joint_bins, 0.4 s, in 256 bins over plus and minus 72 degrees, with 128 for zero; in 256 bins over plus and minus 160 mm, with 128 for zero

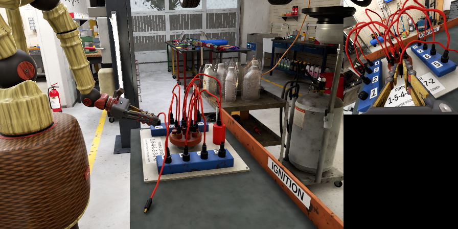R joints -59 -20 96 90 -112 62 2, 438 234 153, 92 -6 -38, -17 -95 -25, 13. Torso joints 344. Base. Camera 479 -814 548, 3 94 -34, 100 -5 -4

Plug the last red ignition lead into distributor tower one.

149 153 127 121 81 158 125 1 128 128 128 128
